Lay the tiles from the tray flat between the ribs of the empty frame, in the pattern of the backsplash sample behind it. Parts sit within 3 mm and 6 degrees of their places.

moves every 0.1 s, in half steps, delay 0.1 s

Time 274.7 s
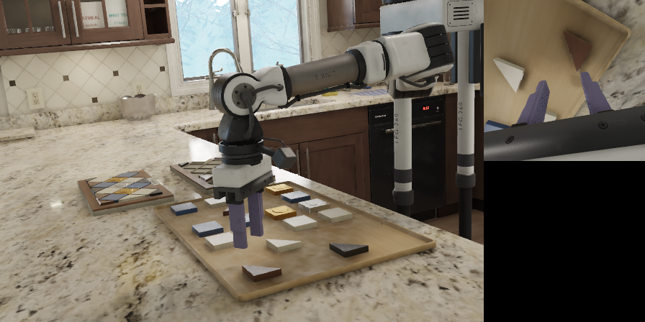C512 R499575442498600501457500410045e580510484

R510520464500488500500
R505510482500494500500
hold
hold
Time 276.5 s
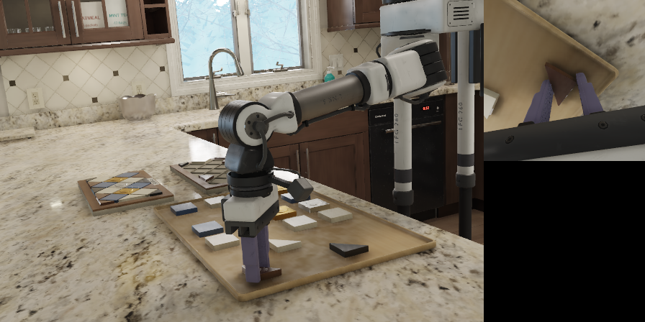C512 R501584436499600500465499406034e578515484

R495464514500520500500
R493460532500536500500
R485464555500550500500
R480474577502558500500
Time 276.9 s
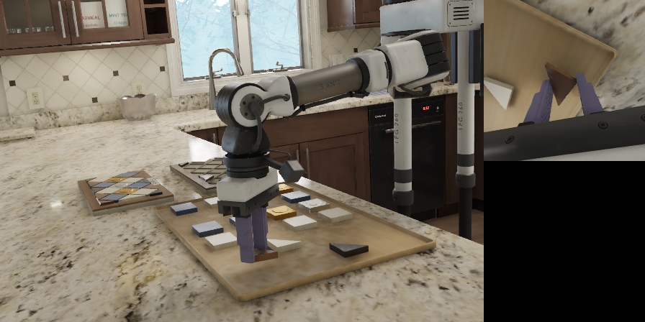C512 R499576442498600500444499417034e581510484

R476484595502562500500
R473492607500562500500e512492499
R473494611500562500500
R473498613500562500500
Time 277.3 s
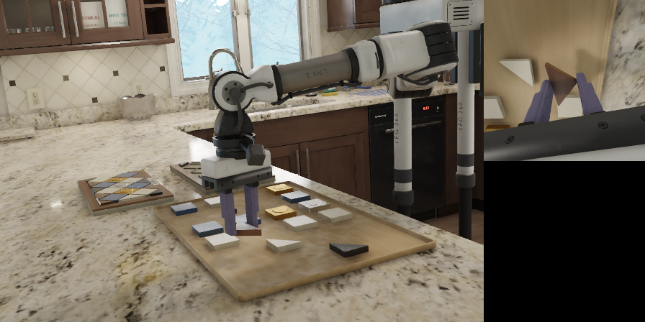C512 R494574464499600500413499450034e583508483

R471500613502562500500
R471500613502562498500
R471500611500562498500
R471500613500562500500
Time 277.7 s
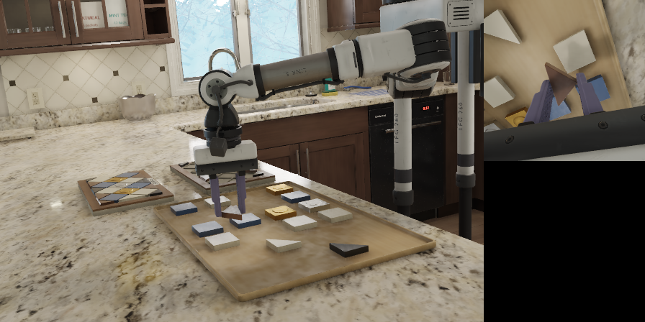C512 R488574488499600500400499494034e579506485

R473500613500562500500
R473500613502560500500
R473498613502560500500
R471500611502562500500
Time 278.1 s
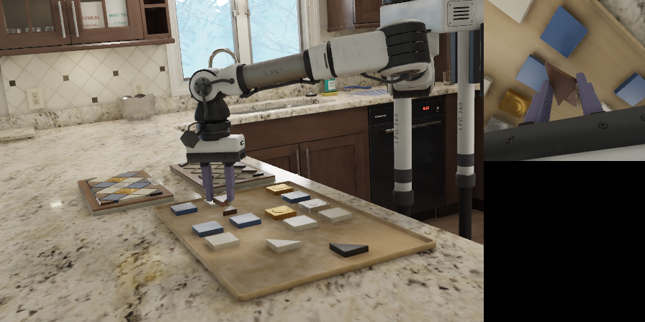C512 R483574509499600501405499532034e573506487

R471500611500562500500
R473500613500562500500
R473500613500562500500
R473500613500560500500
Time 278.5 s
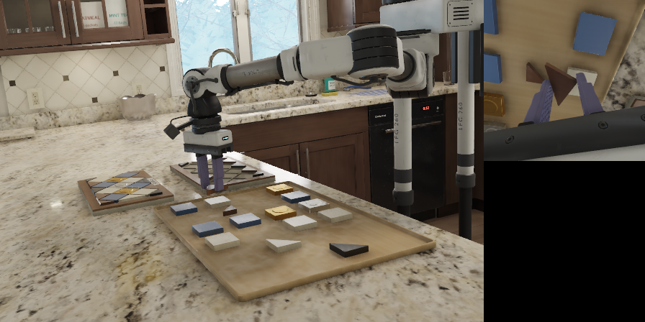C512 R477574535500600501434499575034e557507493

R471500613500560500500e432514541
R471498613502562500500
R473500611502562500500
R473500611500562500500
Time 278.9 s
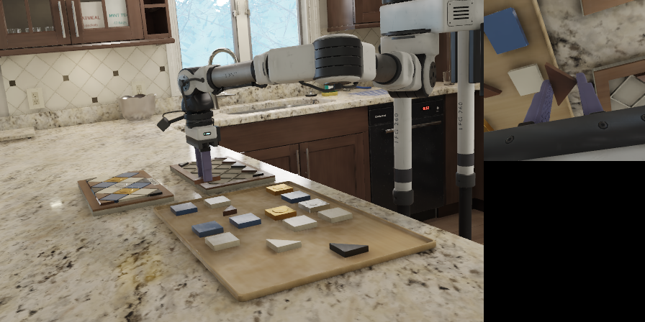C512 R471574559500600501474499596034e543509503

R471500613500560502500
R471500613502560502500
R473500613502562500500
R473500613500562500500
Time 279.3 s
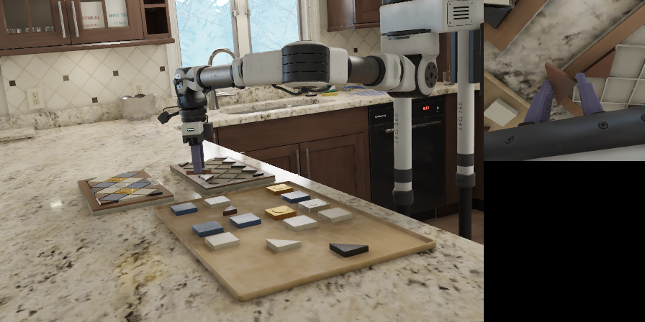C512 R465574583500600501519498598034e529511518

R473500613500562500500
R473500611500562502500
R473502611500562502500
R473506609500562500500
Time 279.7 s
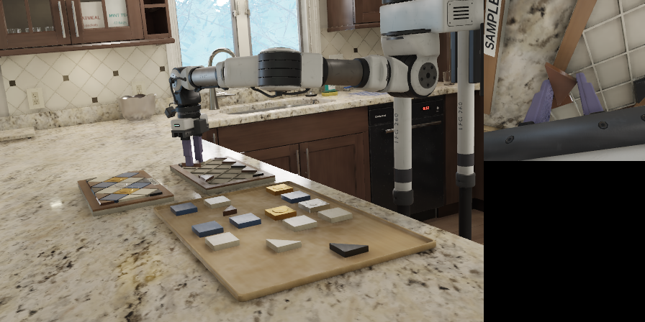C512 R460574607500600501560499580034e518513537

R475514599502562500500
R480520583502560500500
R485520559500550502500
R490516538500538502500
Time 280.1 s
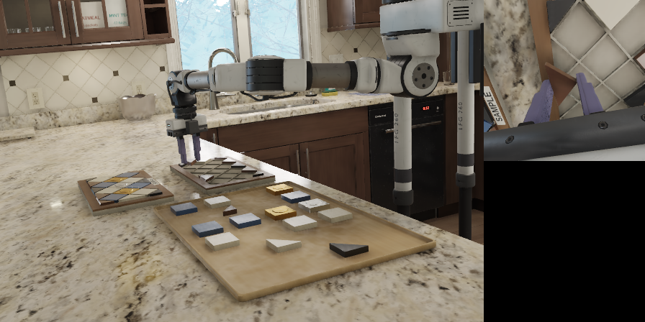C512 R456578625501600501588499548034e513517554

R495510516500520500500
R500504504
hold
hold
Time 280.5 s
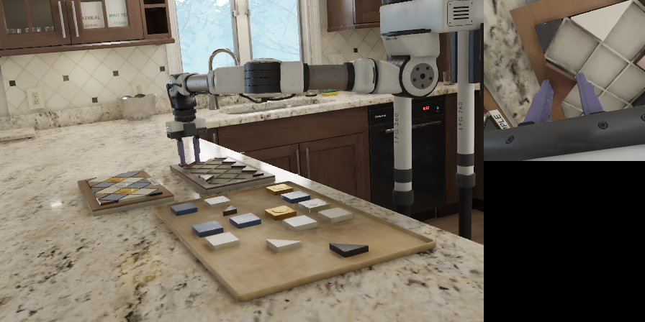C512 R455579627501600501592499540034e512518557

R500506500
R502514500
R502516500
R500512500
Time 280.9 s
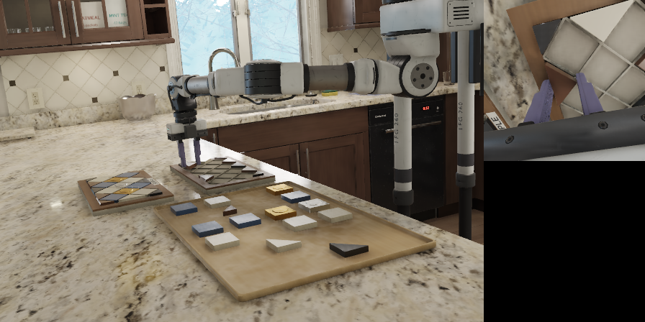C512 R455581627501600501591499540034e512519556

R500508500
R500506500
hold
hold
hold
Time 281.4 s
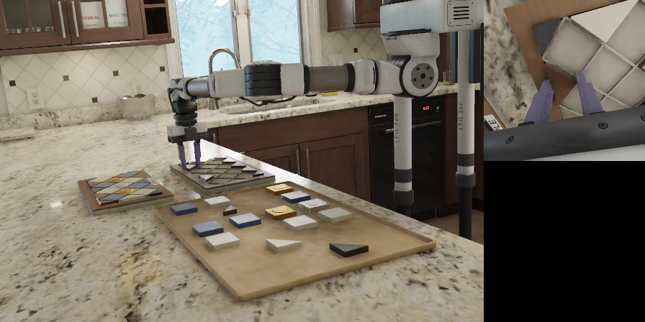C512 R455582627501600501591499541034e512519556

R502504500500500500510
R502504500500500500506
hold
hold
R500500500
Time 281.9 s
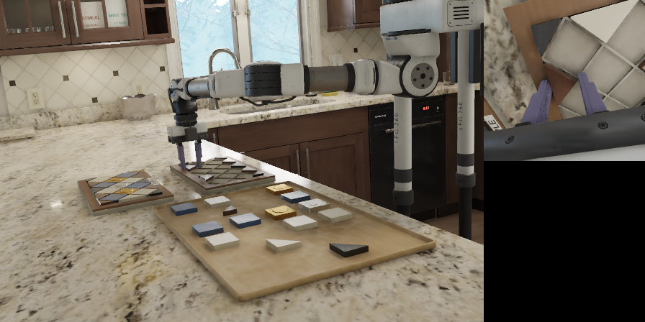C512 R455583627500600501591499541044e512519556

hold
hold
hold
hold
hold
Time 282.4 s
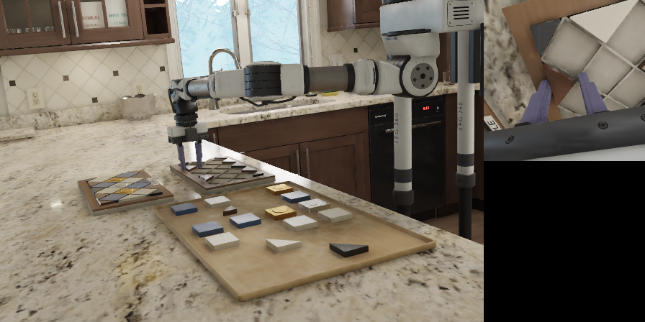C512 R455583627501600501591499541040e512519556

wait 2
R500490500
R500478498500498500500
R505470486500482500500
R513466471500462500505
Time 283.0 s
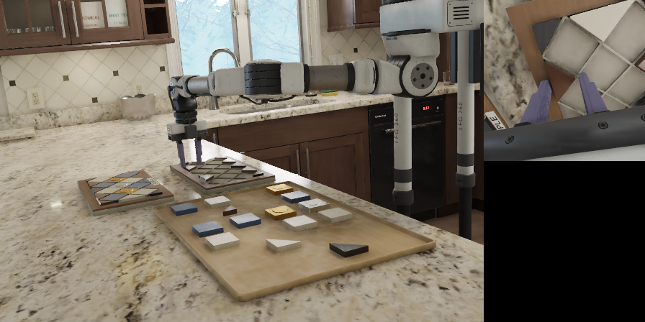C512 R456579626501600501589499545040e513517555

R524470449500448500500
R533478431500442500500
R540488412500438500500
R547494402500438500500e541490398
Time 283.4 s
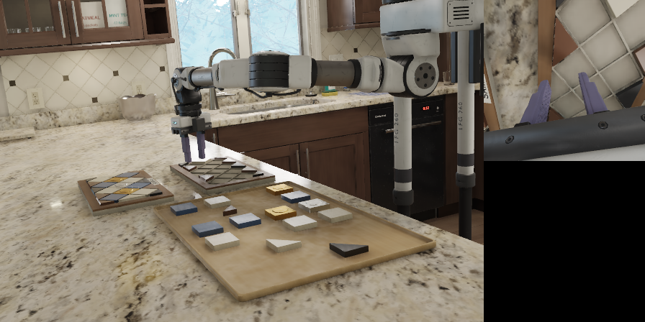C512 R461574615500600501568499573042e515514545

R549496398500438500500
R549498398500438498500
R551498398500438498500
R551500398500438498500
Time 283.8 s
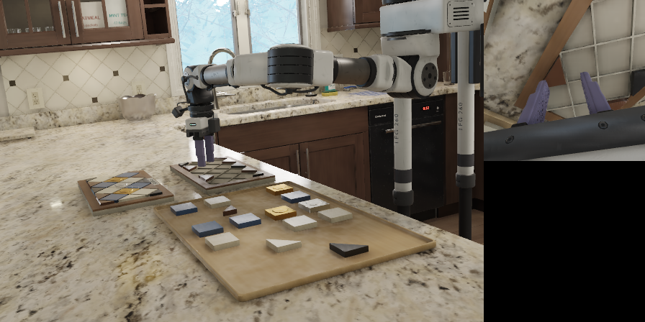C512 R473574591500600501524499597045e529510519

R549500398500438500500
R549500396500438500500
R549500396500438500500
R549500398500438498500
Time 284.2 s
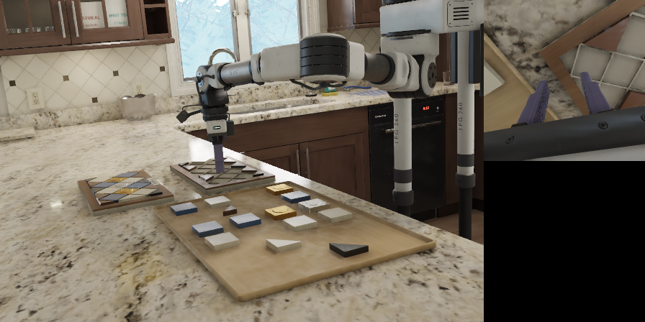C512 R482574571499600501484499599045e541508506

R549500398500440498500
R549500398500440498500
R551500398500438500500e592494452
R551500398500438500500
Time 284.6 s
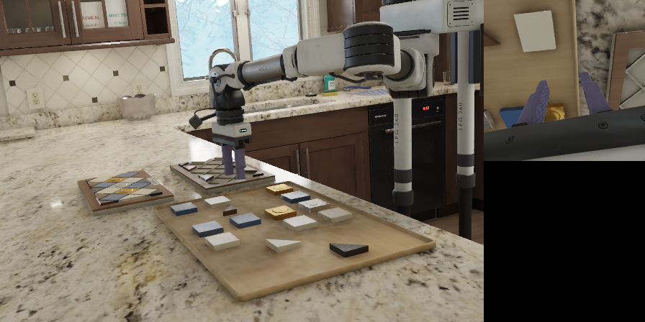C512 R492574550500600501442499582045e559505493

R549500396500438500500
R549500396498440498500
R549500398498440498500
R549500398500438498500
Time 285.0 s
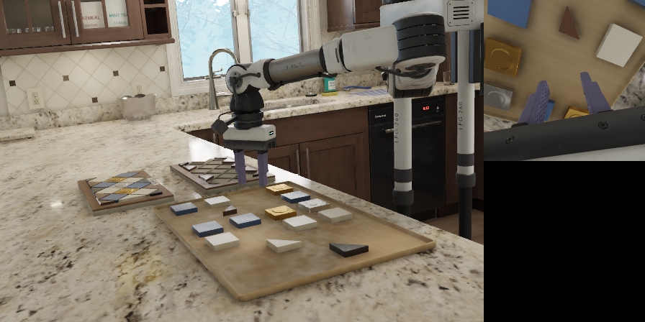C512 R502574528499600501412499548045e580504485

R551500398500438500500
R551500398500440500500
R549500398500440500500
R549500396500438500500e570500501
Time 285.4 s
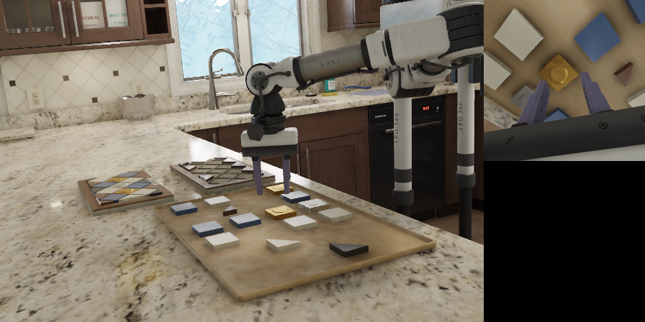C512 R513574506499600501400499505045e598502483

R549500396500438498500e564500503
R551500398500438498500e556496507
R551500398498440500500e550494508
R549502398498440500500e544500506
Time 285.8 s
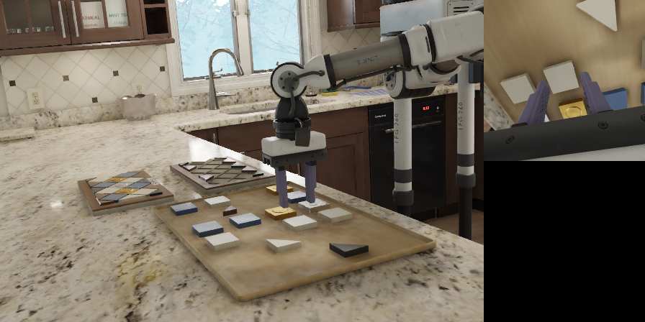C512 R523574484499600501408500460045e612501484

R549504398500438500500
R549508400500438500500
R544514410500438500500
R538520424500440498500
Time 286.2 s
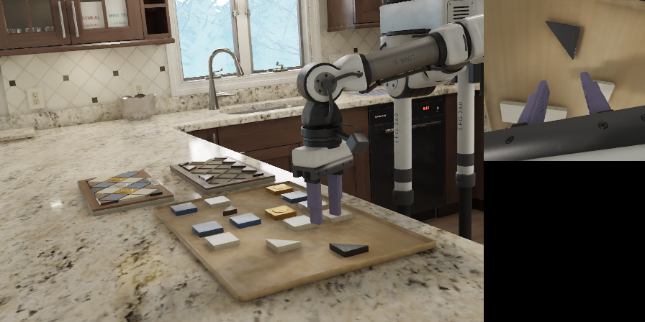C512 R534575461499600501440500420045e621502485

R527522445498450498500
R516520467498464500500
R507512484500480500500
hold
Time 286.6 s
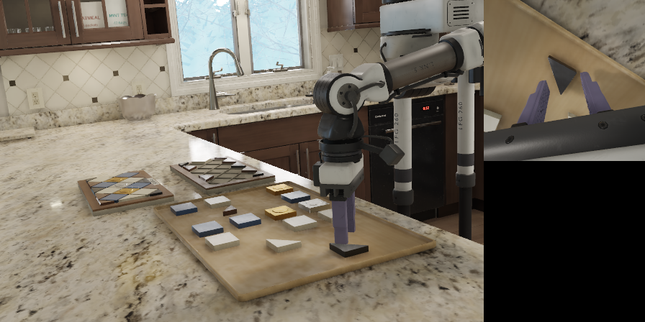C512 R538579452499600501464500407045e622503485

hold
hold
R502512500498500500500
R502524498
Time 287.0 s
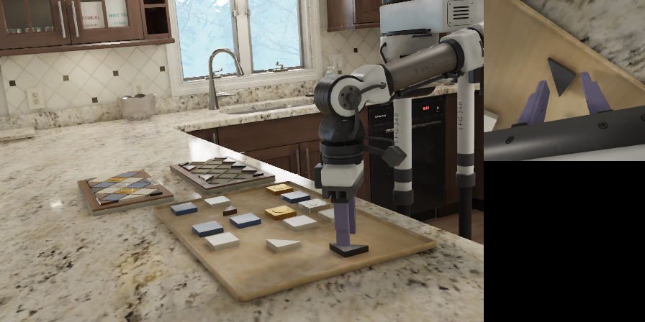C512 R538579452499600501465500406045e621503485

R502526500
R500520500500500500484
R500514500
hold
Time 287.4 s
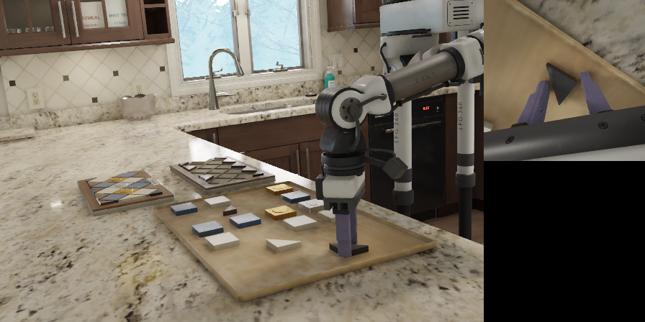C512 R539585452500600500465500406035e621506484

R500502500
hold
hold
R500502500500500500495
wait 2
R500490500
R498476502500502500500
R493464512500518502500
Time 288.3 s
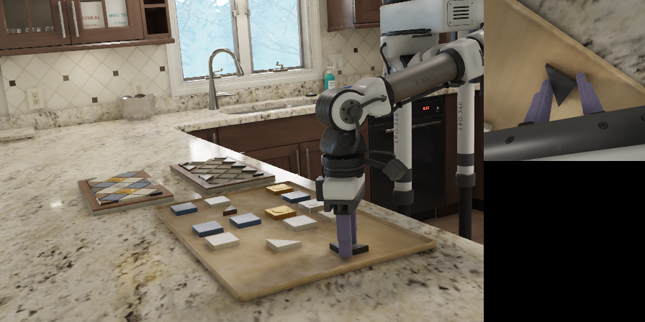C512 R538583452500600500465500406034e621505484

R487460525500536500500
R478466545500552500500
R467474563500560500500
R460484578500562500500e486500497
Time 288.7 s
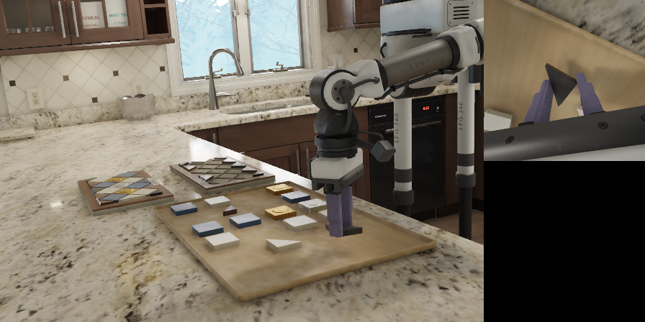C512 R535576459499600500440499420034e621501485

R456492588502560500500
R454498592502560500500
R454498592500562500500
R456498592500562500500
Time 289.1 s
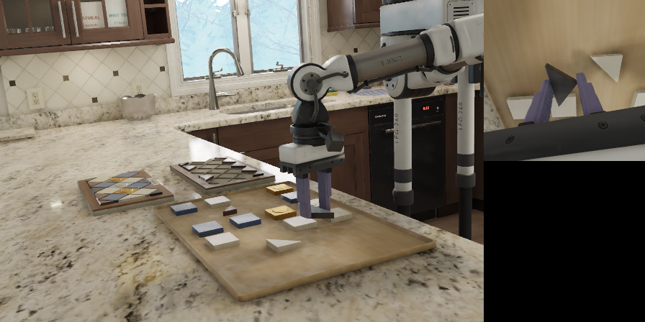C512 R526575478499600501411500455034e615502484

R456500592500562500500
R454500594502562500500
R454500594502562500500
R454500594500560502500
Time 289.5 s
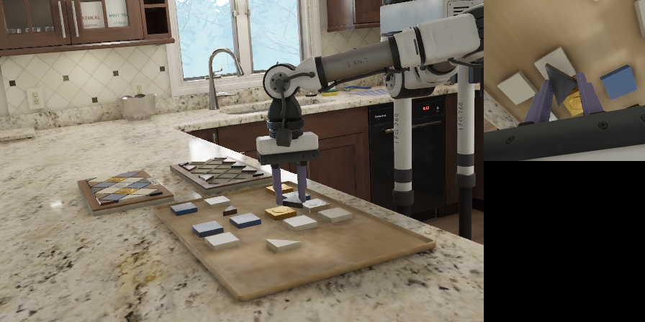C512 R518574495500600500400500493034e607502483

R454500592500560502500
R454500592502562500500e430514501
R454500592502562500500e426514505
R456500592500562500500e424512509
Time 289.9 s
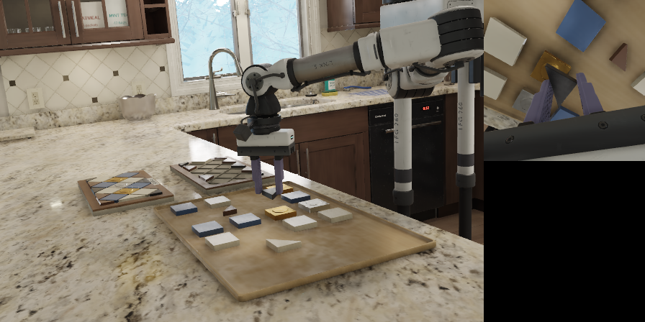C512 R508574515499600501407499538034e593503483

R456498592500560502500
R454500594500560502500
R454500594500562500500
R456500592500562500500
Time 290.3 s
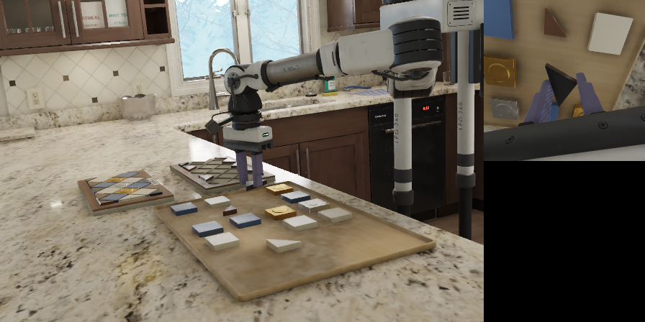C512 R498574537499600501438499578034e571506487

R456500592500560500500
R456500592500560500500
R454500592500562500500
R454500592502562502500
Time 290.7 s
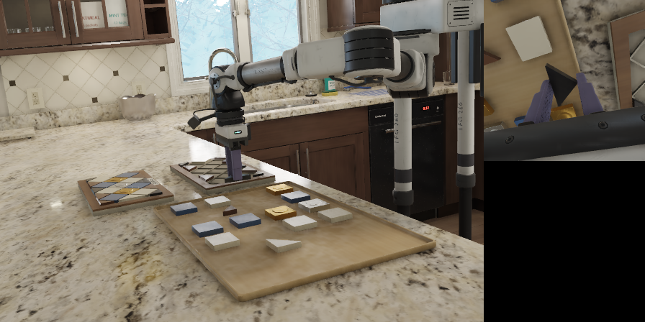C512 R488574557500600501478499598034e552508496

R456500592502562502500
R456500592500560502500
R454500592500560500500e427516567
R454500592500562500500e429520573
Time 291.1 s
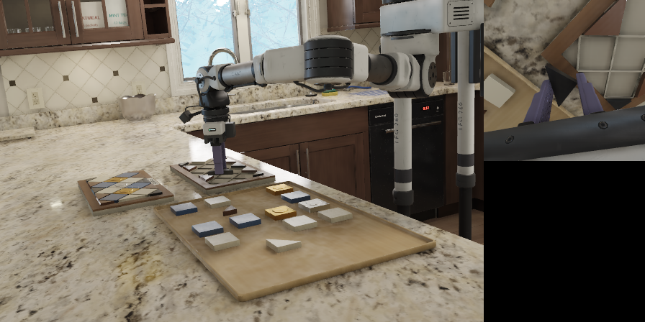C512 R479574576500600501523499597034e537510509

R456502594500562502500
R456504594500562502500
R456506590500562500500
R460510580502562500500
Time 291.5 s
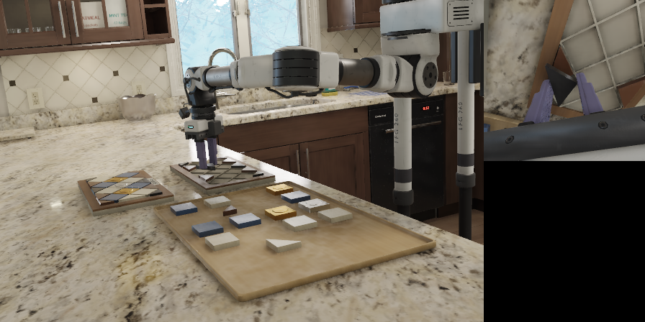C512 R469575596501600501564499577034e523513526

R467516569502560502500
R476518549500550502500
R487516531500538502500
R493510514500520500500
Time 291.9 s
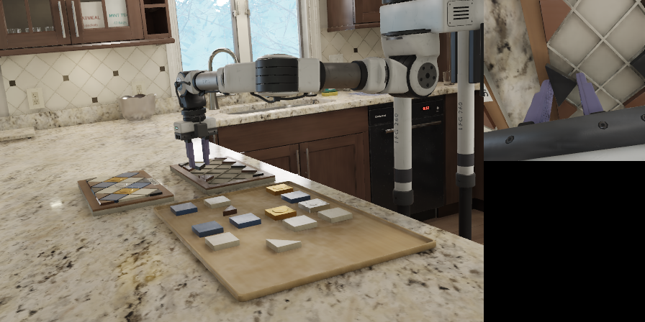C512 R463578609501600501589499546034e518517537

hold
hold
hold
R502506500
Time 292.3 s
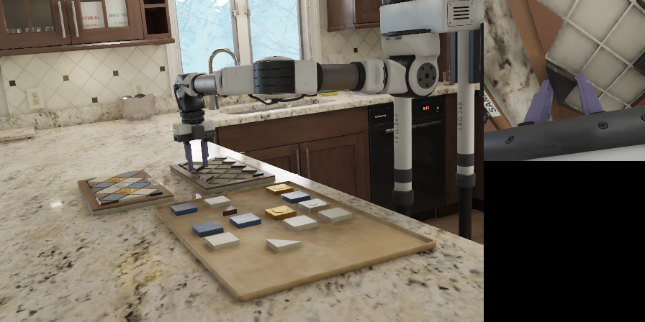C512 R463579610501600501591499541034e518517537

R500514500500502500500
R500516500
R500514500
R500510500
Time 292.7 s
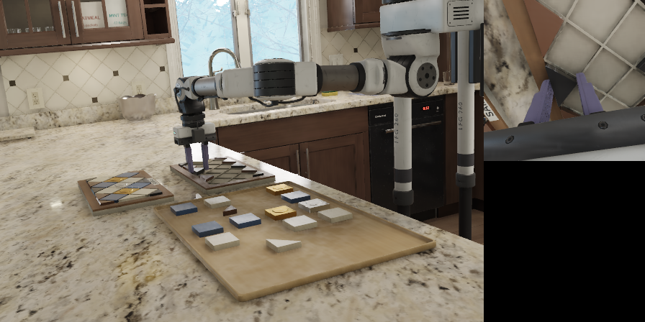C512 R463581610501600502591499540034e518518537

R500506500
hold
hold
R502502500500500500510
R502502500500500500506
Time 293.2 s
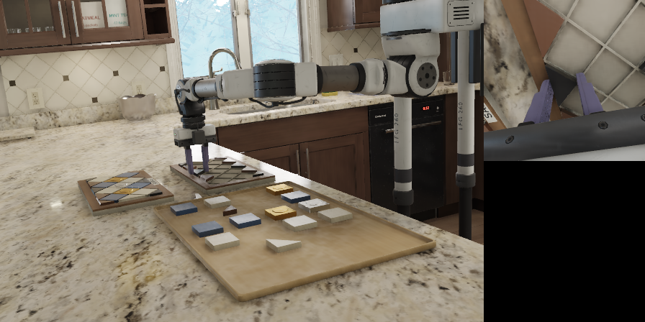C512 R462582610500600501591499541034e518519537

hold
hold
hold
hold
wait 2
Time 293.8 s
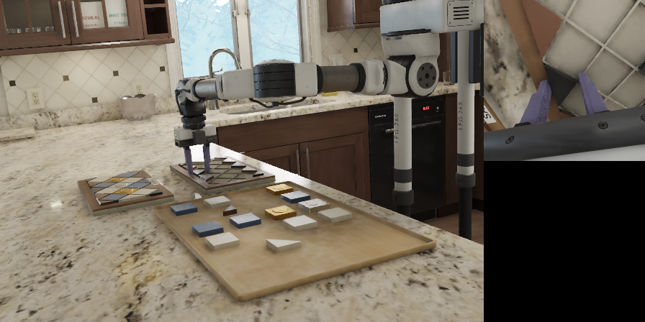C512 R463583610500600501591499541040e518519537

R500490500
R500480498500498500500
R503470488500482500500
R507468472500462500500
R512472453500448500500
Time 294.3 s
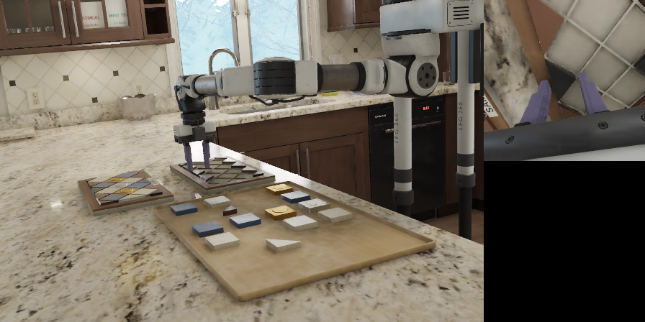C512 R463579609500600501589499545040e518517536

R519478437500440500494
R524486421500438500500
R526494409500438500500
R526498405500438498500
